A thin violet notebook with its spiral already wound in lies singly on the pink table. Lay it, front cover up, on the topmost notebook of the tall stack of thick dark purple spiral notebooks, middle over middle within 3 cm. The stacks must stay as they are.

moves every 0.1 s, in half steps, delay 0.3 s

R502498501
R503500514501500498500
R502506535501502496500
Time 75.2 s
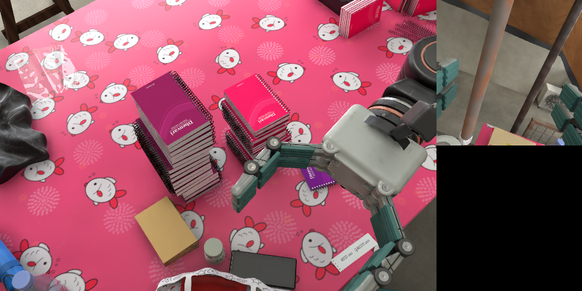C558 R507594281431507428427490568120e644545267

R501512560503504492500
R500516581505504491500
R501518594506504489500
R504522599507506486500
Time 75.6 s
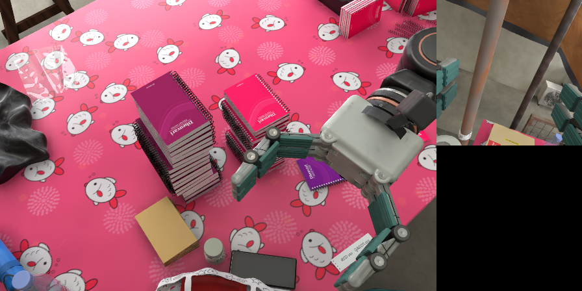C558 R507596288431510429428492569120e640545269

R506524600508506484500
R508524601508506484500
R509526602508508484500
R512528600508510484500
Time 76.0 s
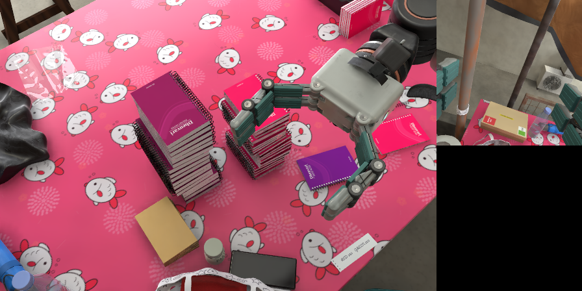C558 R507601309430520432430495571120e631544275

R515530597508510484500
R518532596511508483494
R520534597511508483500
R523536594509510482500
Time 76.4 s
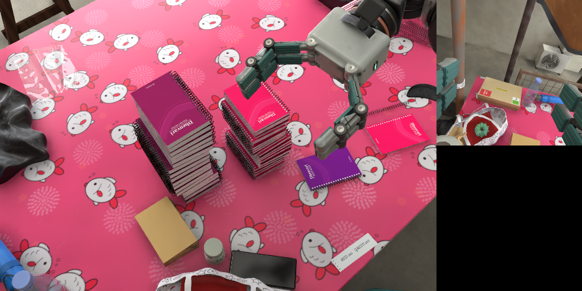C558 R510608331429532438434500575120e624544283

R524540590509512482500
R528544587511512483500
R533550585511510483500
R536554582511510483500
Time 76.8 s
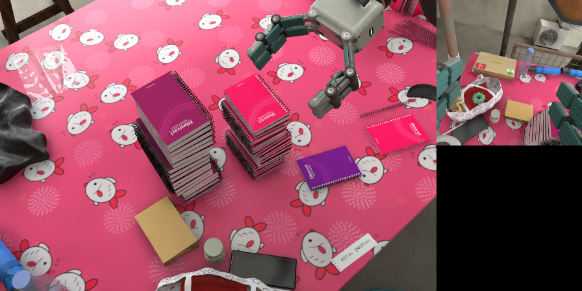C558 R514617353430545445440503580114e619546293

R538558576511512483500
R541562568511512483500
R542568560511512483500
R544574555511512483500
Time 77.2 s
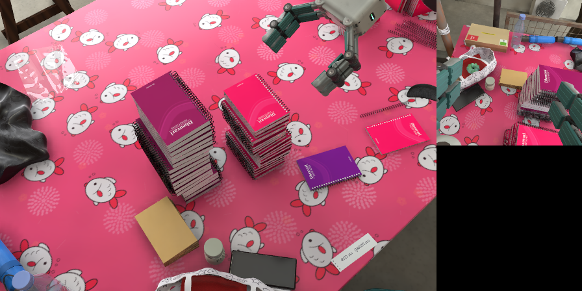C558 R522629371432557454447504585114e616548302

R545580544510512484500
R544584536510510484500
R544586525510510484500
R545590517510510484500
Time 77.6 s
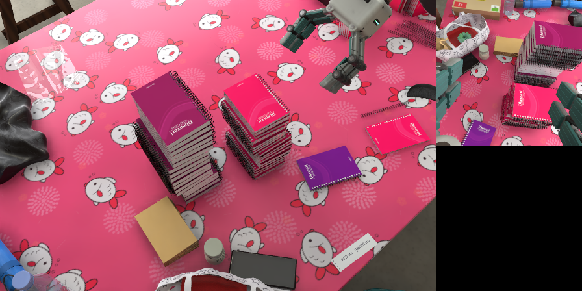C558 R531646384436568464455504589114e615551309

R544592508509510486500
R540592502509510486500
R538592495509510486500
R536594490509510488500
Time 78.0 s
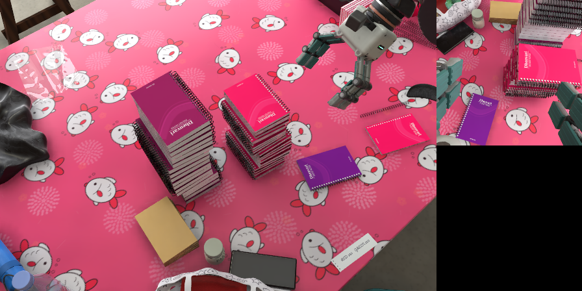C558 R540667388441576474462503593114e614553316

R534594483506508489500
R531592479
R527584478501502496500
R523570479
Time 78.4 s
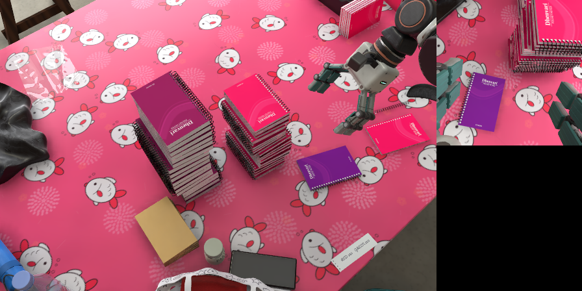C558 R548688386445582482470500595114e612557323

R518550481
R511534487
R507518492
R504504495
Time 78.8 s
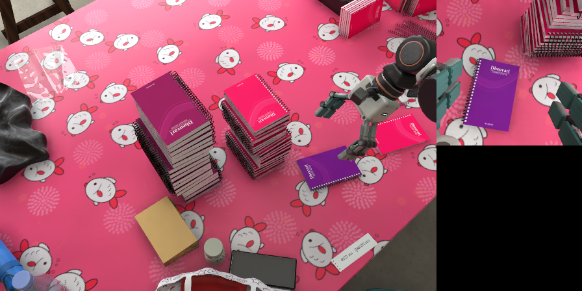C558 R553705382446583484471500596114e609564334

R501498496
hold
hold
hold
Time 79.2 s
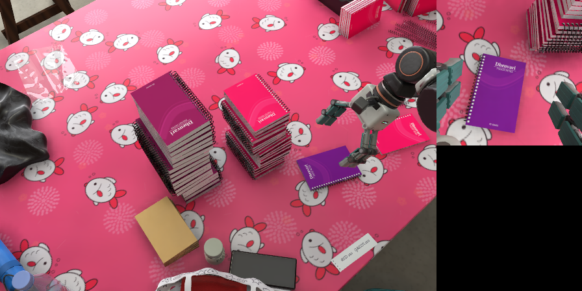C558 R553708381446583483471500596114e608565335

hold
R503494497
hold
hold
hold
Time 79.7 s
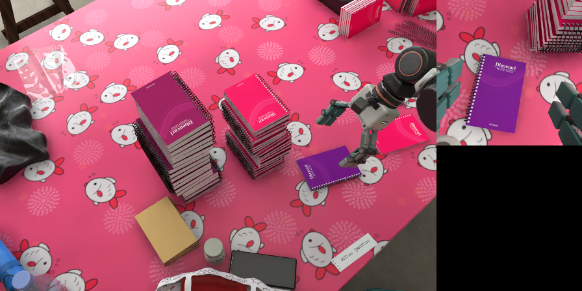C558 R553708381447583483470500596114e608565335

hold
R501506498e500510500
R501524498e500528500
R503540499e499542502
R503548499e497548508
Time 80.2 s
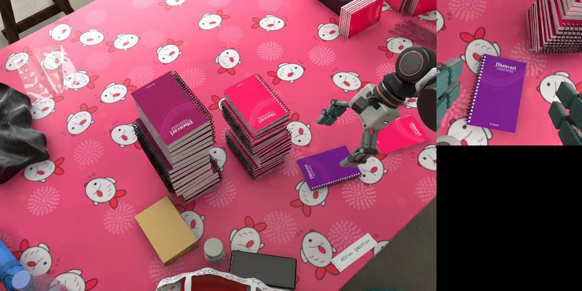C558 R554708381447583483470500596114e608566335

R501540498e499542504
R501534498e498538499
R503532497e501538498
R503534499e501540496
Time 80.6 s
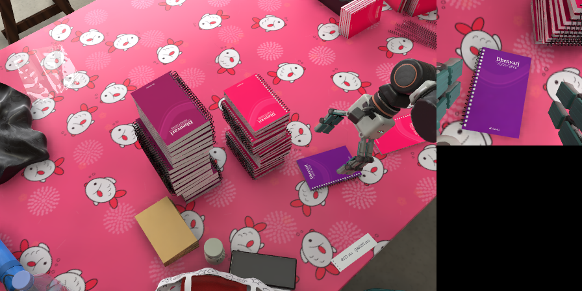C558 R553718381447583483470500596114e608576337

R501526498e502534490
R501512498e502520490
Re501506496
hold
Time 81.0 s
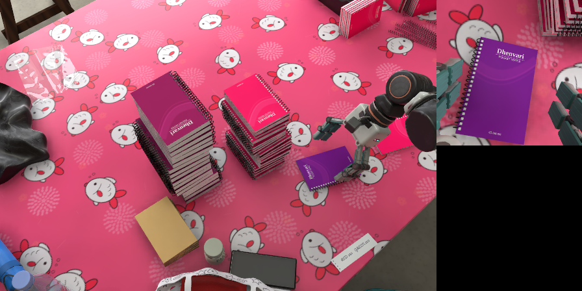C558 R554726381447583483470500596114e608584335

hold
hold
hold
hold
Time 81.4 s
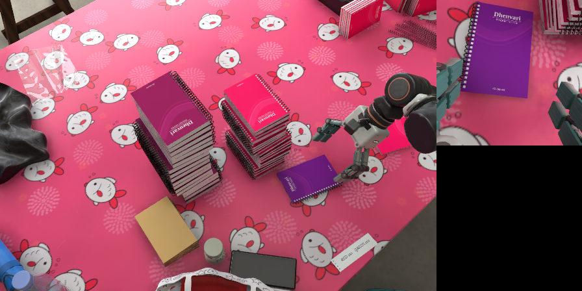C558 R554726381447583483470500596114e608584335

R490494486500496500500
R479490475500492500500
R473488469500490500500
R472490466502490501500
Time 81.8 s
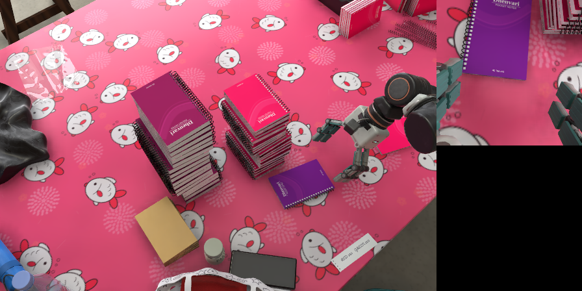C558 R553726380447583483469500595114e608584334

R478498473502494501500
R485502482500496500500
R495502492
hold
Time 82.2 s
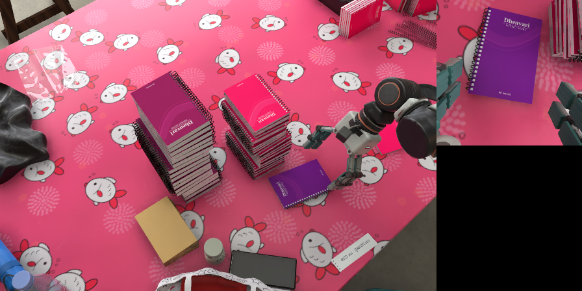C558 R547725374448583480463500593114e605583331

hold
hold
R499498497500500500493
R496498494
R492500493
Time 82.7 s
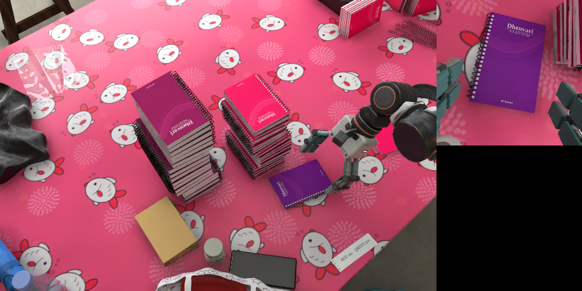C558 R546726373449583479462500593114e604583332

R492500493
R492500493
R492500493
R492500493
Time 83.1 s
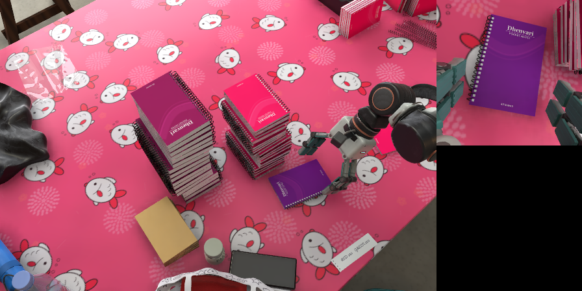C558 R544726372449583479462500593107e603583332

R492500493
R492500493
R494502493
R496506494
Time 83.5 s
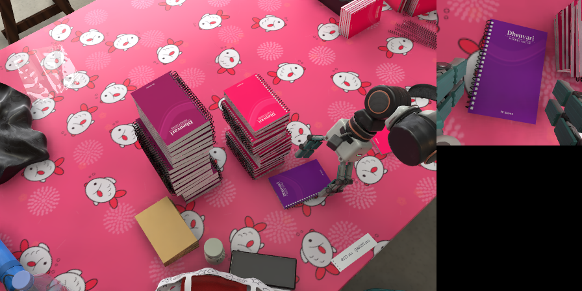C558 R542727371449583479462500593107e602584331

R499508497
R501508498
R501506498
R501508498
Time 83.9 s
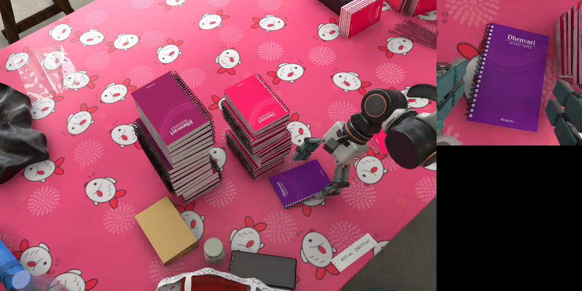C558 R541728370449583479462500593107e600585332

R501508498
R501496498
R503496499
hold
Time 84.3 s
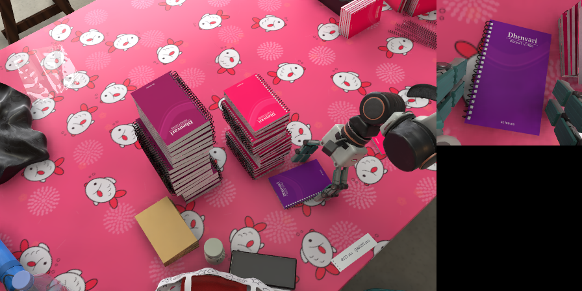C558 R540730370448583479462500593108e599586334

hold
hold
hold
R503494499500500500493
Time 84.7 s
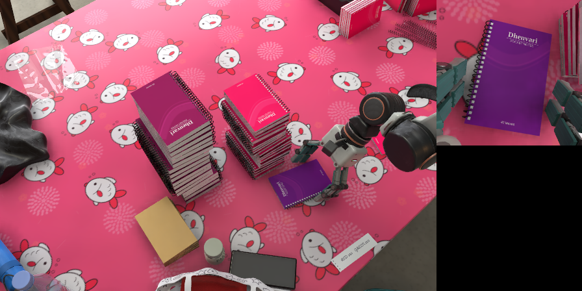C558 R541730370449583479462500593107e599586334

R503490499500500500490
R501492498500500500483
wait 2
R501494498
R503480497
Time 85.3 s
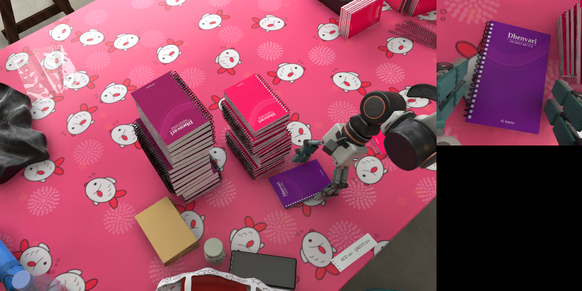C558 R541729370449583479462500593097e600585333

R506462496500500500490
R511444493
R516436491
R517448489
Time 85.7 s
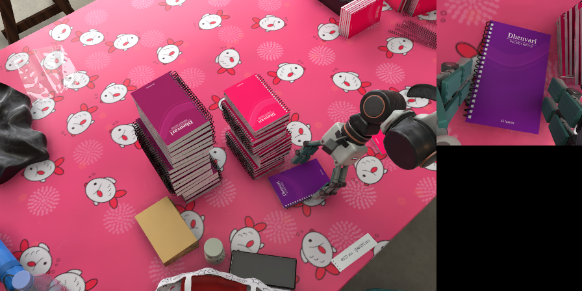C558 R541726370449583479462500593096e602583330

R514466492
R506482496
hold
hold
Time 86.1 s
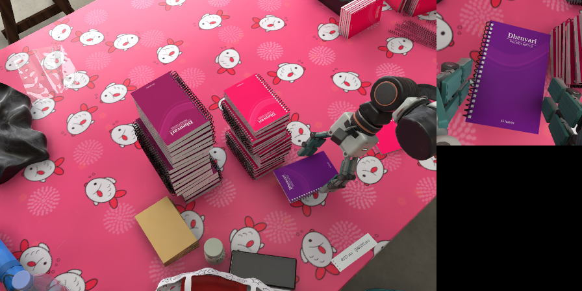C558 R544715368449583479462500593096e607576320

R503498499
hold
hold
R499474491
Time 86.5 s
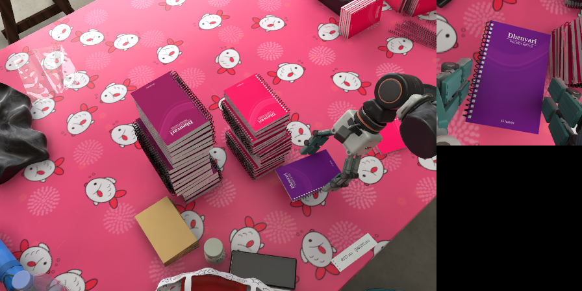C558 R544714368449583479462500593096e608575320

R497450486
R493426478
R487412478
R479402477501508503500
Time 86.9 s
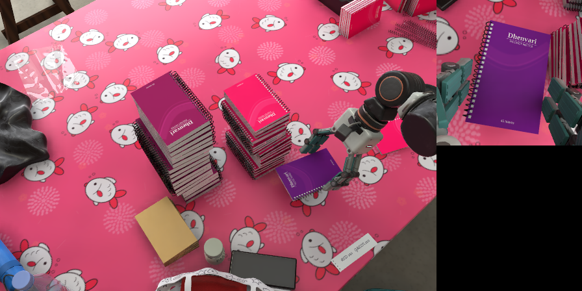C558 R544709367449583479462501593096e610573315

R469398480501514503500
R461398484502518501500
R455402490502522501500
R446408497501526503500
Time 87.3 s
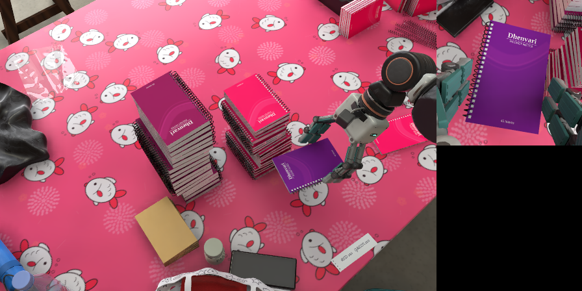C558 R539688362448584482467500594096e619565295

R437412502501526503500
R428420510502526501500
R421428518504528501500
R416438526504528501500
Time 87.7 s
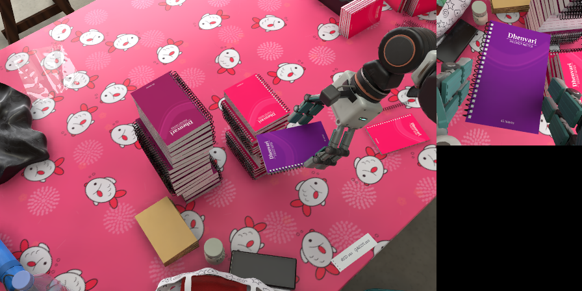C558 R527668361447584492484499599096e625563282

R412448529504528501500
R408460534502528501500
R405472537502526501500
R402484541502526501500
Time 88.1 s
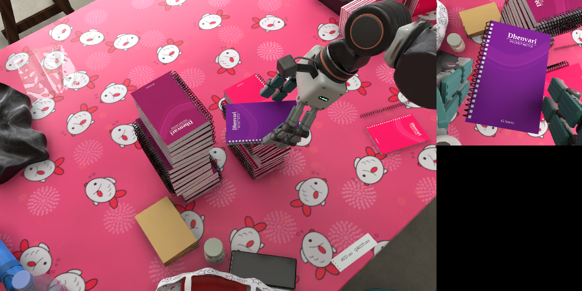C558 R509655367448585506506497600096e623564283

R402496541504524501500
R403510539504522501500
R408520536502520501500
R421528528502514501500
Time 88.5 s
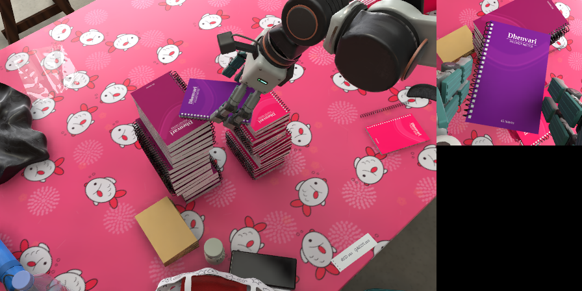C558 R487652376451585517525496597096e609566293

R437530520502508501500
R457526512
R472518507
R487508501
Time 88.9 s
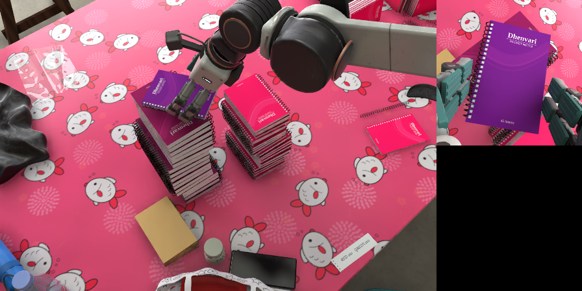C558 R469658382453585523535494593096e595572301

hold
hold
hold
hold
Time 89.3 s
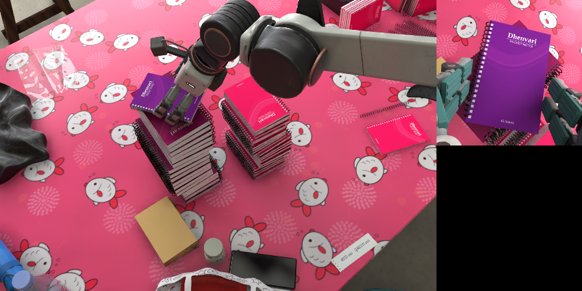C558 R465661383453585523535494593096e591575303

R504498495
R506502489
R507504488
R503504491
R502506494
R503506499
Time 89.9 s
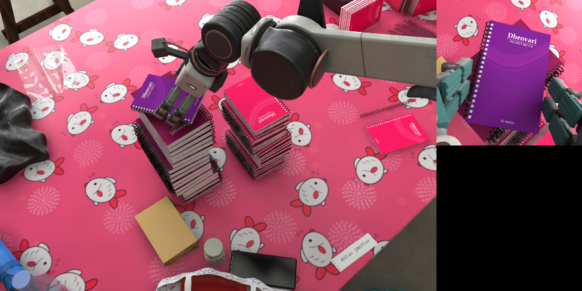C558 R466662382453585523535494593096e592574302

R503506499
R503504499
R501504498
R501506498
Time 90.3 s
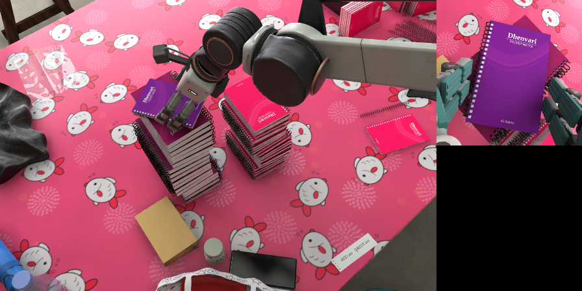C558 R466664382453585523535494593096e591574303

R501508498
R501496498
hold
hold
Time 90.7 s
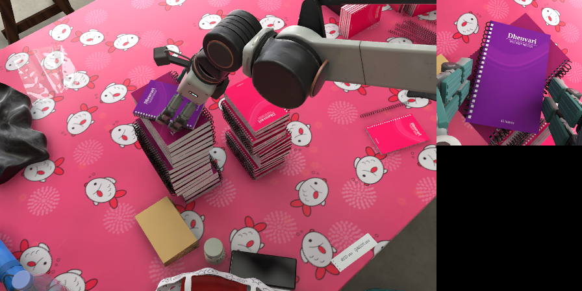C558 R466665382453585524535494593096e591575303

hold
hold
hold
R503498499500500500510
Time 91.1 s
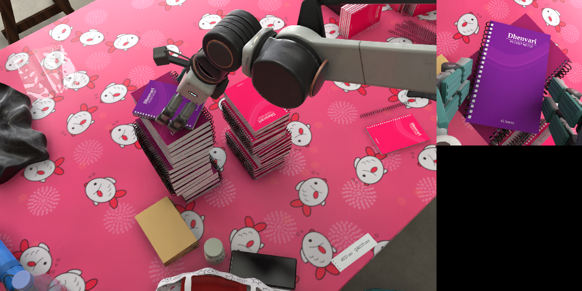C558 R466664382453585523535494593096e591574303

R503498499500500500509
hold
hold
R503490497499500502510
R503472497
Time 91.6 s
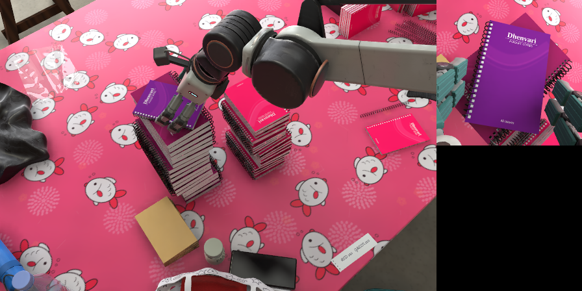C558 R466665382453585523535494593106e591575303

R507450494
R517428489
R527420484
R537422482
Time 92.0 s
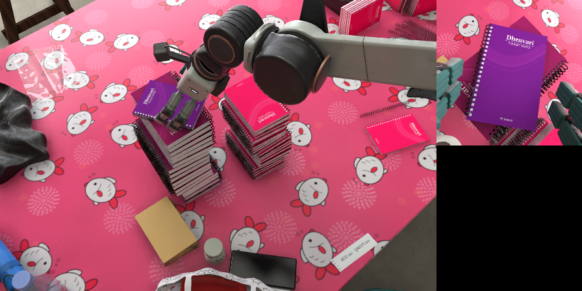C558 R466659381453585523535495593116e593573301

R540434478
R537452480
R529468485
R515484493
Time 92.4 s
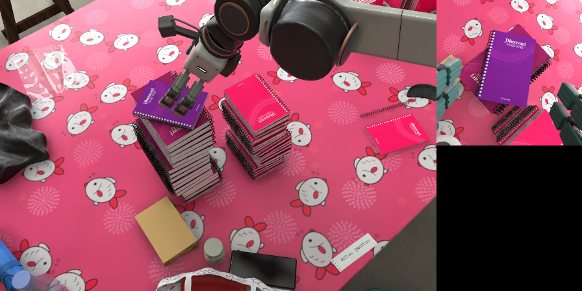C558 R474643378453585523535495593116e602569295

hold
hold
hold
hold
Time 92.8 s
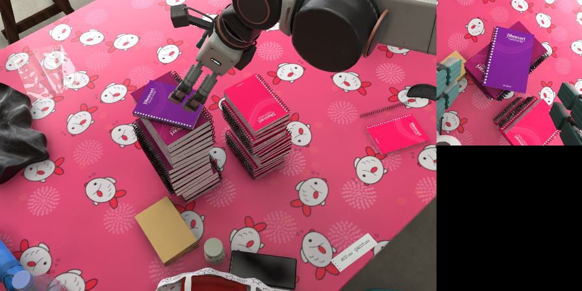C558 R477640376453585523535495593116e606567293

hold
hold
hold
hold
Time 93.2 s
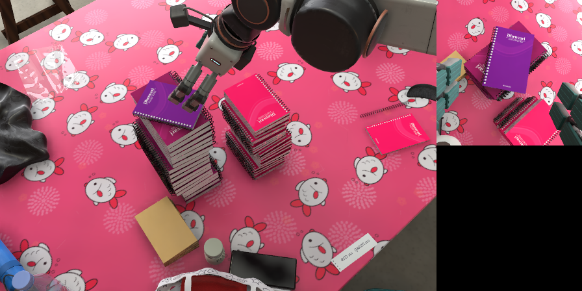C558 R477640376453585523535495593116e606567293

hold
hold
hold
hold
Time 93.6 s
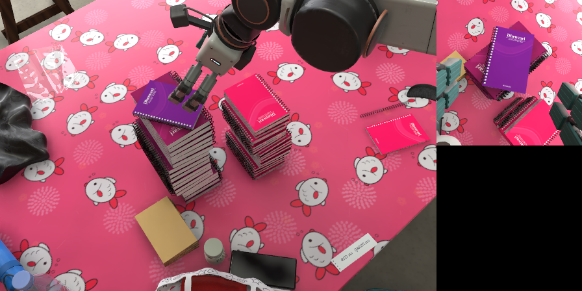C558 R477640376453585523535495593116e606567293

done
